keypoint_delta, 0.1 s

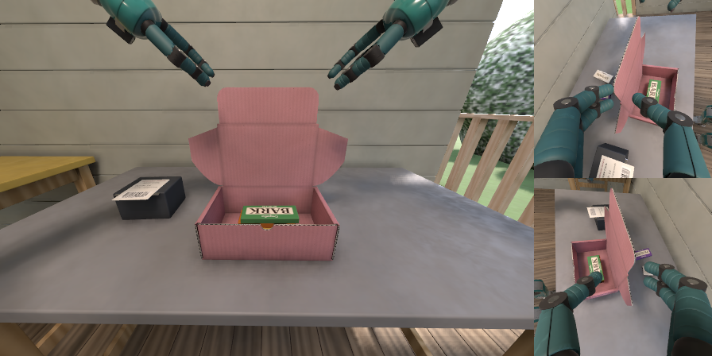R 134 -47 366, -66 68 33, 23 -23 95, 58, tips 0 -38 145, 12 37 146, -12 37 146. L -119 -52 375, 66 67 34, 24 24 -94, 25, tips 0 22 145, 12 -21 146, -12 -21 146. Base. Head 0 22. Camera 266, 0 37 93, 100 0 0

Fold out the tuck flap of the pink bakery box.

R473503516498499498500496506t500500500i500500500m500500500 L515503509500500496498498504t500500500i500500500m500500500 B500500500
